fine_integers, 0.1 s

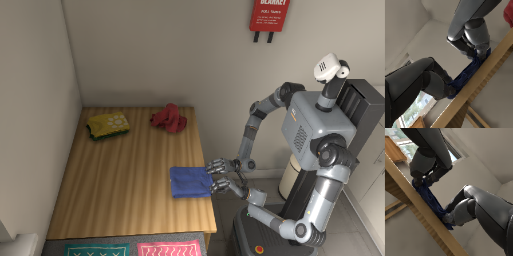R 474 -55 26, 94 -1 -35, 34 31 89, 1, tips 16 34 125, 24 51 125, 6 52 127, -13 48 121. L 477 53 29, 94 0 -35, -33 31 -89, 1, tips 17 -34 124, 24 -51 125, 6 -51 125, -13 -47 121. Base. Camera 774 913 1156, -15 -75 -65, -99 13 8
47409,-5459,2559,11980,16285,8111,131,1592,3350,12538,2380,5096,12506,560,5165,12653,-1261,4760,12130,47652,5303,2872,-11903,16335,-8271,72,1689,-3381,12411,2384,-5137,12521,560,-5069,12475,-1258,-4718,12086,0,0,0

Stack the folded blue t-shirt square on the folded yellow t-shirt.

47482,-5499,3565,12067,16418,8034,0,2142,7472,10566,2197,2985,11547,560,3744,11904,-1288,4761,12119,47573,5286,3885,-12039,16472,-8224,0,2181,-7051,10651,2180,-2896,11458,560,-4051,11915,-1227,-4786,12085,-16,0,-1
